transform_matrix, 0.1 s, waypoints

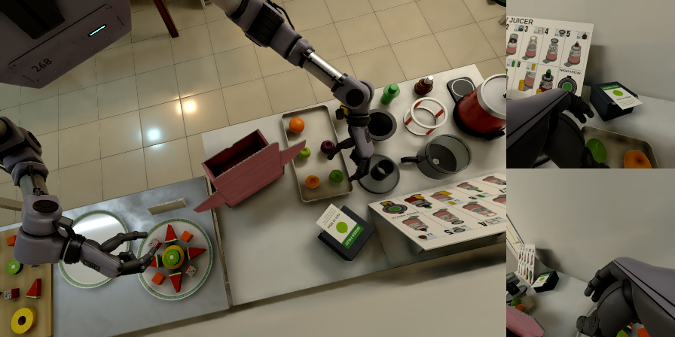R 404 -165 248, 3 77 -64, 100 -4 0, 31, tips 15 24 124, 22 69 125, 5 69 125, -11 40 66, -27 38 60. L 522 397 89, 5 -65 -76, -100 -8 0, 75, tips 15 -2 124, 25 -91 125, 5 -92 125, -11 -40 66, -27 -37 60. Base. Camera 625 90 938, -30 10 -95, 58 80 -10
right matrix: 0.023 0.999 0.031 0.404 0.642 -0.039 0.766 -0.165 0.766 0.002 -0.642 0.248; gripper: 0.031; thumb: 0.015 0.024 0.124; index: 0.022 0.069 0.125; middle: 0.005 0.069 0.125; ring: -0.011 0.040 0.066; little: -0.027 0.038 0.060
left matrix: 0.066 -0.996 0.053 0.522 -0.758 -0.085 -0.646 0.397 0.648 0.003 -0.761 0.089; gripper: 0.075; thumb: 0.015 -0.002 0.124; index: 0.025 -0.091 0.125; middle: 0.005 -0.092 0.125; ring: -0.011 -0.040 0.066; little: -0.027 -0.037 0.060
base: 0.000 0.000 0.000

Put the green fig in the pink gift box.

right matrix: 0.025 0.999 0.029 0.403 0.641 -0.039 0.767 -0.165 0.767 0.000 -0.641 0.248; thumb: 0.015 0.023 0.125; index: 0.022 0.069 0.126; middle: 0.005 0.070 0.125; ring: -0.011 0.039 0.067; little: -0.027 0.038 0.061
left matrix: 0.070 -0.996 0.057 0.525 -0.764 -0.090 -0.638 0.396 0.641 0.001 -0.768 0.079; index: 0.025 -0.092 0.125; middle: 0.005 -0.091 0.125
base: 0.000 0.000 -0.001
